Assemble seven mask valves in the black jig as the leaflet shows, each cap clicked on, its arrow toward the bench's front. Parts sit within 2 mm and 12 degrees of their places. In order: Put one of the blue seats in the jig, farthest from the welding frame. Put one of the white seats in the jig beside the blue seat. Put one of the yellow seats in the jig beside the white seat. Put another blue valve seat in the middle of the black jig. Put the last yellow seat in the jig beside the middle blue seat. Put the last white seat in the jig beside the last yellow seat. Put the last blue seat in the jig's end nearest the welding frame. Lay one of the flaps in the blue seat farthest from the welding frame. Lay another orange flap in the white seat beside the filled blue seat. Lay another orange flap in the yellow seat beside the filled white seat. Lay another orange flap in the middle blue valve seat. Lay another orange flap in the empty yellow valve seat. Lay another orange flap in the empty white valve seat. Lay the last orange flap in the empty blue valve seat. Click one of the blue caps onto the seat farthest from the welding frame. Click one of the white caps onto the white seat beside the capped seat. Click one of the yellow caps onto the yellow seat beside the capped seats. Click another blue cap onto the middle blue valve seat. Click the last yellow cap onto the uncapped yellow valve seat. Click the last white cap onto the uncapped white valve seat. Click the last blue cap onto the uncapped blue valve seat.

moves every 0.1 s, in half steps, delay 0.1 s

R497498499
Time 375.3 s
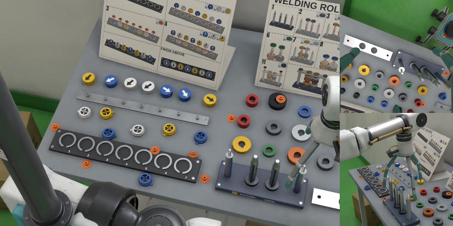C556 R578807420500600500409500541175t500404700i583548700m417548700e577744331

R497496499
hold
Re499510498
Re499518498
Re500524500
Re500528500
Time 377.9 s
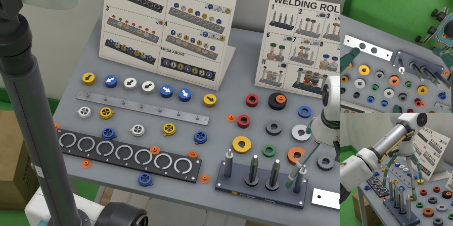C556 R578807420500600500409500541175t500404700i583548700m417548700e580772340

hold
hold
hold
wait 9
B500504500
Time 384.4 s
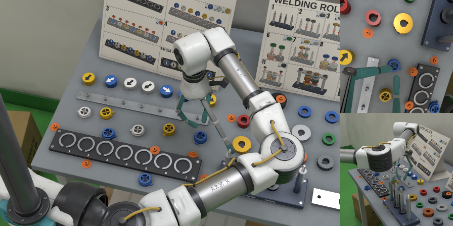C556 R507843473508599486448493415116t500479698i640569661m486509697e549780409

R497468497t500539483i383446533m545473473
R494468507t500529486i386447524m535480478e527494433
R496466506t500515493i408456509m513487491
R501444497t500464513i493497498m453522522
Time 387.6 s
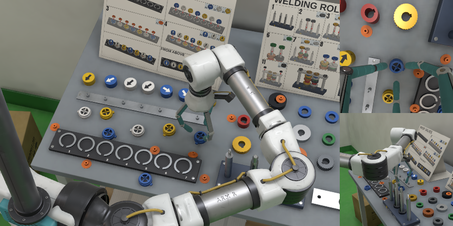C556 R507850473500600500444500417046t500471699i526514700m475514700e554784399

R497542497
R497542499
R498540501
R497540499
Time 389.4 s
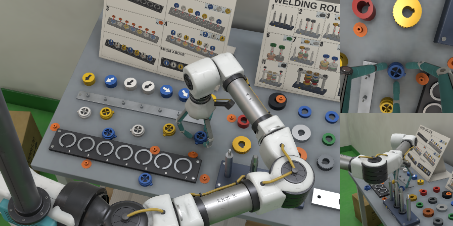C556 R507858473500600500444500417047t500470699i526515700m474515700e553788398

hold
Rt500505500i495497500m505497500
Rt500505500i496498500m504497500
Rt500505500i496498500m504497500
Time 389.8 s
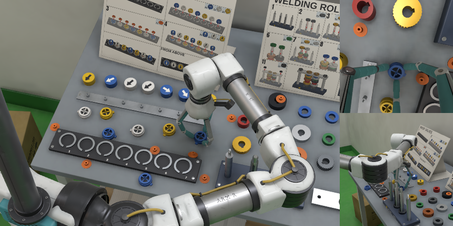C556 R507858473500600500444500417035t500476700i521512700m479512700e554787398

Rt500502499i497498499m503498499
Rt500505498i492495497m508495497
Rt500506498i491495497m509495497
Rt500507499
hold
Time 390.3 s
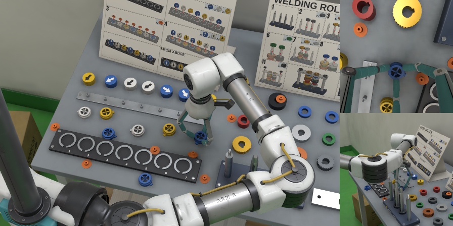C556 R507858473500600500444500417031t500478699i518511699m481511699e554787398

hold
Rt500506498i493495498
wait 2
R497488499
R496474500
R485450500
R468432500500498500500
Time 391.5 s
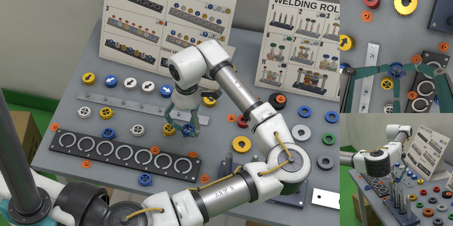C556 R498847473500600500446500416030t500478699i519511699m482511699e552783404

R333492496500486500500
R330498495500486500500
R330498495500484500500
R330498495498484501500
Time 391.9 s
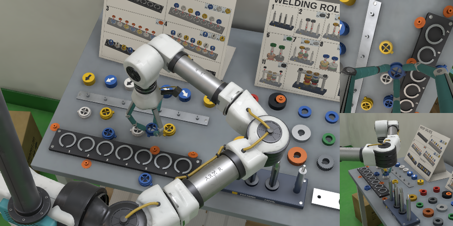C556 R468844473501600500454501411030t500478699i519511699m482511699e542781421

R331498497498486501500
R330498495501486502500
R330498495501486502500
R332500494501486502500
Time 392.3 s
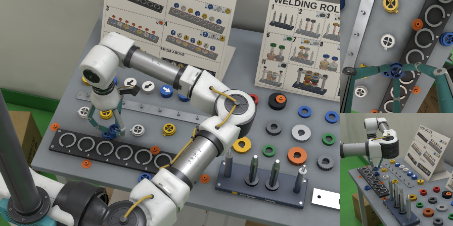C556 R444844473501600500461500408030t500478699i519511699m482511699e524781440

R334508495501486502500
R345518495501486502500
R380530496501488502500
R419536498
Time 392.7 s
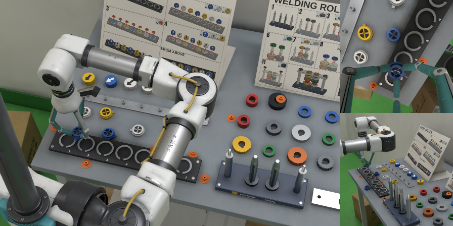C556 R414846472500600500469500405030t500478699i519511699m482511699e502781454

R459530499i492496498m507494498
R482516499
hold
hold
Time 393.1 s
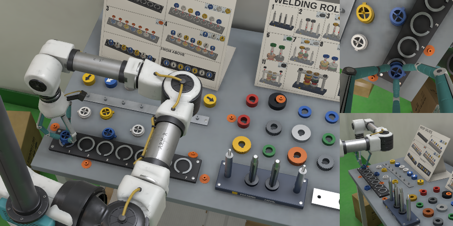C556 R406850472500600500471500404030t500478699i518511699m481511699e494784457

hold
hold
R497504499500500494500
R498508501497500488500
R496512501496500484500
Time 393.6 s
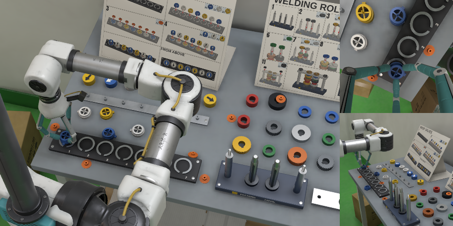C556 R406851472501600500471500404030t500478699i518511699m481511699e493784457

R494514500497500486500
R494512500496500491500
R496508500i493495498m508496498
R496504500499504498500
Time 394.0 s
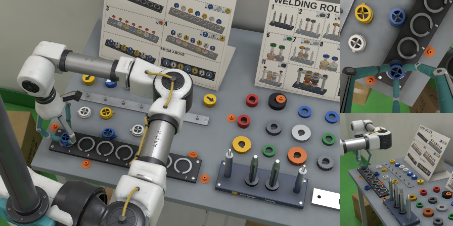C556 R406853472508600497471500404030t500478699i518511699m481511699e488783459

R494502500502508499500
R494500500503512501500
R494500500503514503500
R497500499503508507500
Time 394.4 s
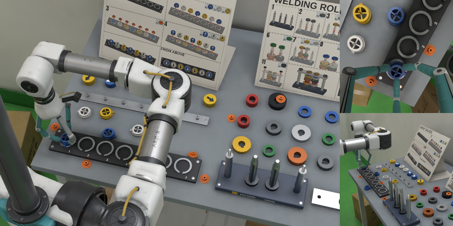C556 R406854472508600498467500406030t500478699i519511699m482511699e487784459

R499502498504498509500
R503504497503490512500
R505504496502486510500i490497498m505495498
R503504497501488508500
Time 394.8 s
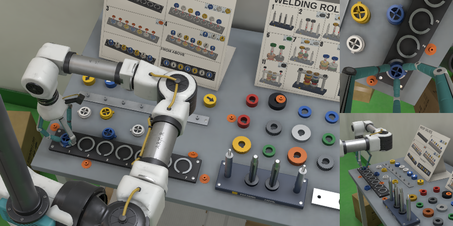C556 R406854472504600499467500406030t500478699i520510699m483511699e491785458

hold
hold
hold
Ri492495498m508496498
hold
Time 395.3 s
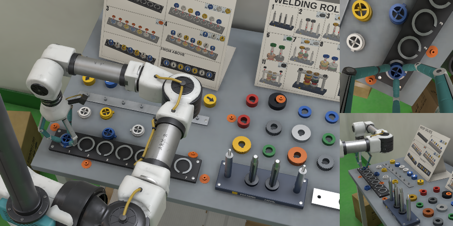C556 R406855472500600500472500404030t500478699i518511699m481511699e494786457

Rt500503499i496498499m504498499
Rt500501500i500501500m499500500
Rt500499500i501501500
Rt500498500i501501500m498501500
Rt500498500i502501500m498501500
Rt500497500i502501500m497502500
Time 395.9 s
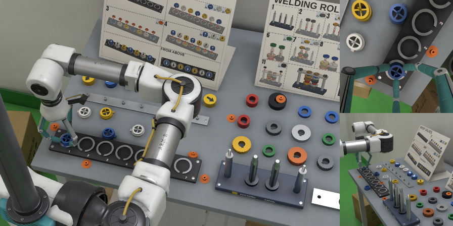C556 R406855472500600500472500404034t500477699i520512699m480511699e494786457

Rt500495500i505503500m496503500
Ri504502500
Ri503501500
Rm499501500
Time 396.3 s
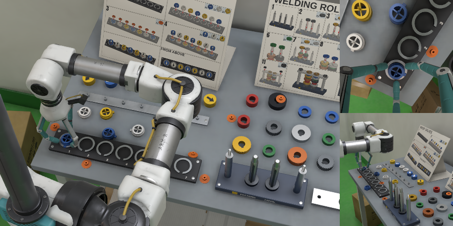C556 R406855472500600500472500404045t500471699i525515699m475514699e494786457

R498490501
R498478501
R500462504500498500500
R505448513500494500500
R516452539500482500500
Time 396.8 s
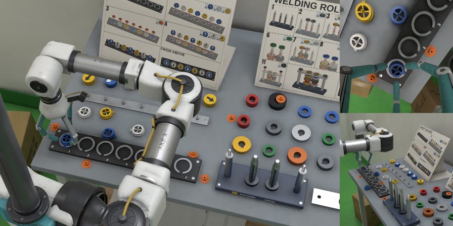C556 R407851472500600500472500404045t500471699i525515699m475515699e494785457

R528466575500464500500
R540484605502450499500
R546494621502442499500
R544506610502448499500
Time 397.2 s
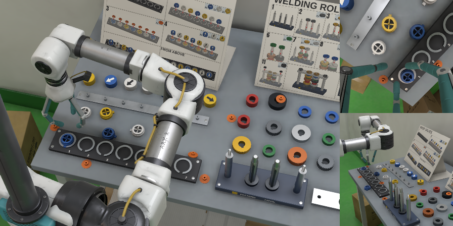C556 R411846482500600499488499401045t500471699i525515699m475515699e495781457

R532520580502460499500
R519526546502476499500
R506520521
hold
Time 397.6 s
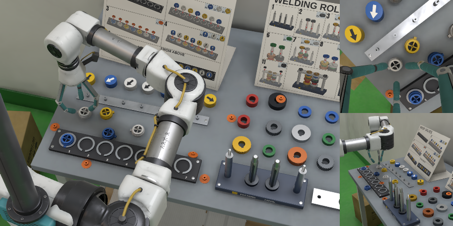C556 R417849498500600500514500401045t500471699i525515699m475515699e496782457

hold
hold
hold
R499516498
R499532498
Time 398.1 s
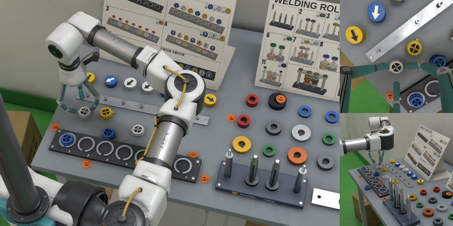C556 R417850498500600500514500401045t500471699i525515699m475515699e496782457

R499542498
R497540499t500502500i499499500m501499500
R497530499t500503500i495497499m504497499
R497518499t500501500i499499500m501499500
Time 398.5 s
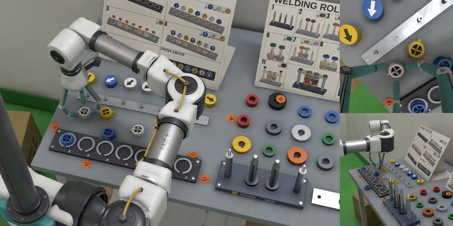C556 R417856498500600500514500401044t500472699i525514699m475515699e496785456

Rt500502500i496498499m504498499
Rt500499501i502501501m499501501
R497500499
Rt500504501i497498501m503498501
Rt500506500
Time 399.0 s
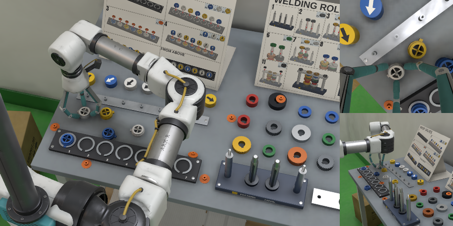C556 R417858498500600500514500401041t500473700i523513700m477514699e496786456

Rt500506500i495497500m505497500
Rt500504499i496498499m503498499
Rt500507498i491495497m509495497
Rt500508497i490494496m510494496
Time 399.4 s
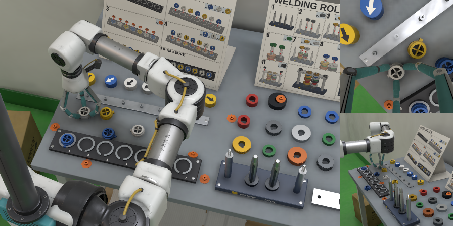C556 R417858498500600500514500401035t500477700i521512700m479512700e496786456

Rm509495497
Rt500507498i491495497
hold
Ri493496499
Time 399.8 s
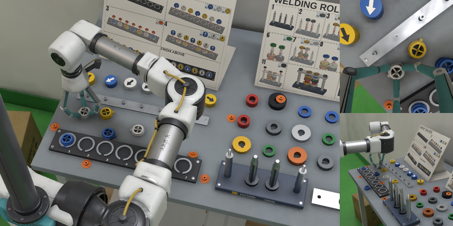C556 R417858498500600500514500401029t500479699i518510698m481511699e496786456

hold
hold
R497490499
R499474498500498500500
R499452492500490500500
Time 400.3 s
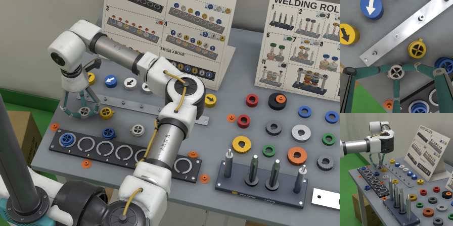C556 R417857498500600500514500401030t500479699i518511699m481511699e496786456

R500432483500476500500i491495497m508494498
R500432463500446500500
R505442442500416500500
R507462426499392498500
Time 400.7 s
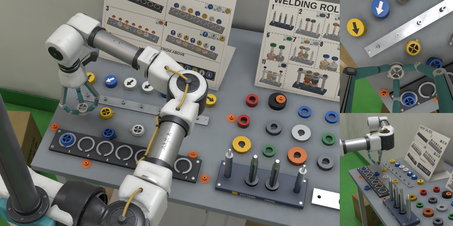C556 R418849496500600500526500404030t500479699i518511699m481511699e497782456

R508480417499378498500
R509492415499372498500
R508498413497372499500
R509506415497374499500i492494497m509496497
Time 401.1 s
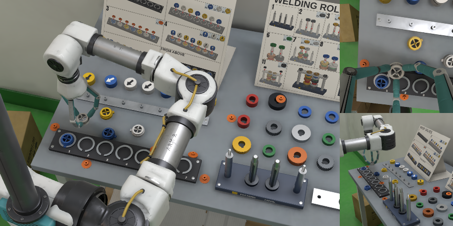C556 R419844482500600501585500447030t500479699i518511699m481511699e503779454

R507516420497382499500
R505530438498408501500
R503536458498438501500
R500530478498466501500
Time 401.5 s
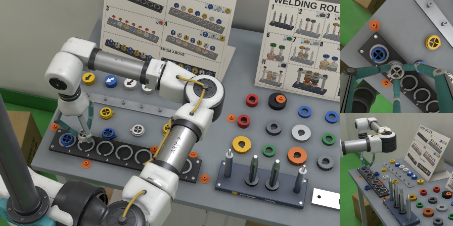C556 R421846471500600501600500501030t500479699i519510699m482511699e507781452

R499516492
hold
hold
hold
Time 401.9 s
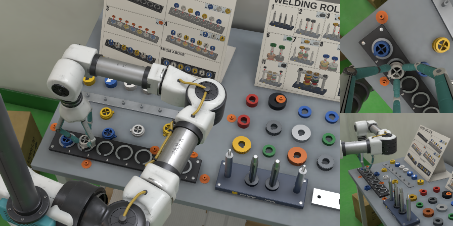C556 R421850468500600500599500516030t500479699i519510699m482511699e508784451

R496504500500506494500m508494498
R496510500499510487500
R494514500499510486500
R494514500497506486500
R494510500
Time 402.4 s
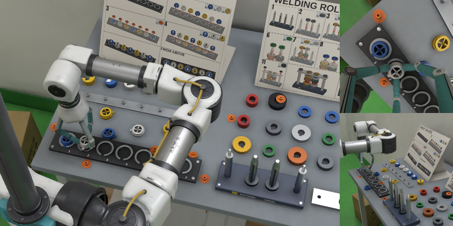C556 R421852468504600499599496513030t500479699i518510699m482511699e505783453

R494508500
R493504499501504497500
R494502500502508499500
R494500500503512501500
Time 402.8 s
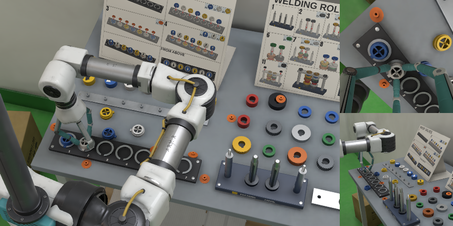C556 R421854468508600498599492511030t500479699i518510699m482511699e502783454

R494500500501514504500
R497502499503508507500t500506499i491496497m507493497
R499502498504498509500
R503504497504490511500
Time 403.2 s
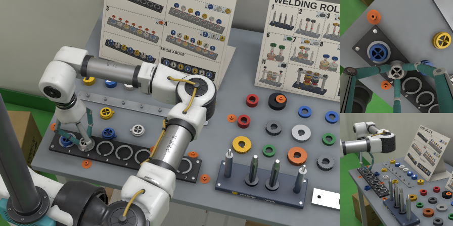C556 R420854468507600498600494505029t500480699i519510699m482512699e503784454

R505504496502486510500
R503504497501490508500i490496497
hold
R499500498
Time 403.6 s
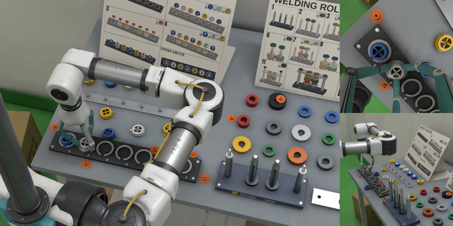C556 R421855468501600500599499510029t500479699i518511699m481511699e507785451

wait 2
Rt500503499i496498499m504498499
Rt500501500i500500501m500500501
Rt500499500i501501500m499501500
Rt500498500i501501500m499501500
Rt500498500i502501500m498501500
Rt500497500i502501500m497501500
Rt500493500i506503500m494503500
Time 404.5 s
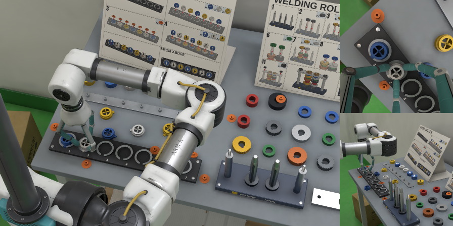C556 R421855468500600500599500511034t500477700i520512699m479512699e508786451

Rt500493500m496503500
Rt500496500m498502500
hold
R497490499t500501500
R497478499
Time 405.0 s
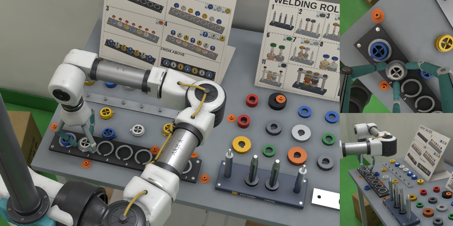C556 R421855468500600500599500511047t500470700i525515699m475515699e508786451

R500462504500498500500
R504448516500496500500
R518452545500492500500
R535466583500486500500
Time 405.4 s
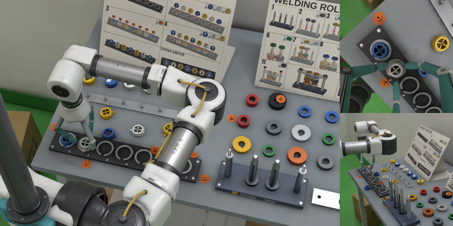C556 R421850469500600500599500512046t500471700i526515699m475515699e508783451

R551484617499480498500
R558494634499476498500
R553506621499478498500
R540520590502484499500
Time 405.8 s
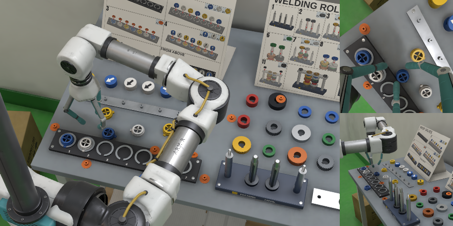C556 R427846482500600500598500520046t500471700i526515699m475515699e510781450

R523526553
hold
R501508508502498499500
R498500501
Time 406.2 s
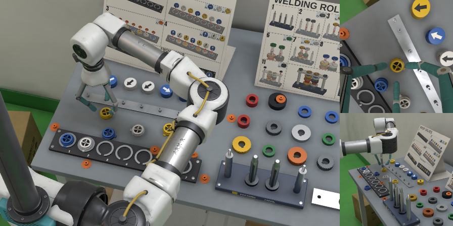C556 R434849497500600500596500528046t500471700i526515699m475515699e509782450

hold
hold
R497514499
R497532499
R497542499
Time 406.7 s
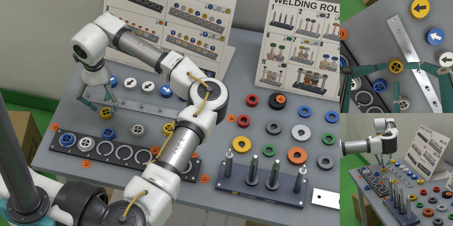C556 R434850497500600500596500529046t500471700i526515699m475515699e509782450

R497540499t500502500i498499500m502499500
R497530499t500504499i495497499m505497499
R497518499t500502500i499499500m501499500
R497508499
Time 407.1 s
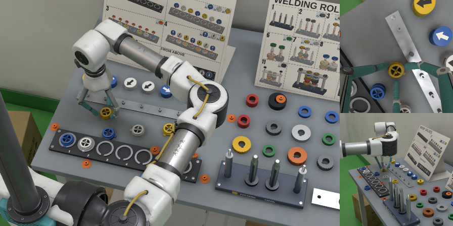C556 R434857497500600500596500529042t500473699i524514699m477514699e509786450

Ri501501501
hold
Rt500503500i498499500m502499500
Rt500505500i495497500m504498500
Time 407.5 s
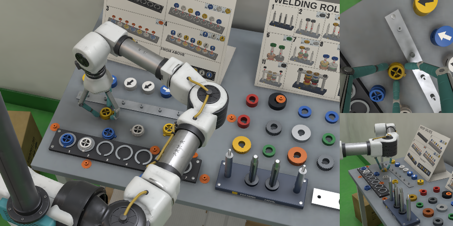C556 R434858497500600500596500529041t500473700i524514700m476513699e509786450

Rt500505500
Rt500505500i496497500m504498500
Rt500503499i496497499m503498499
Rt500507498i491494497m509495498
Ri490495496m509495497
Rt500507498i490495497m509495497
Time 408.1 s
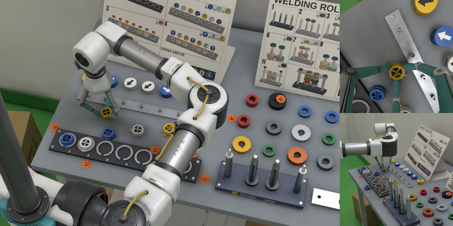C556 R434858497500600500596500529032t500479699i520511700m480511699e509786450

hold
Ri491496498
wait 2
R497488499
R497474499500502500500
R498450494500508500500t500504499i492497498m507498499
R497434488500520500500t500503499i493498498m506499499
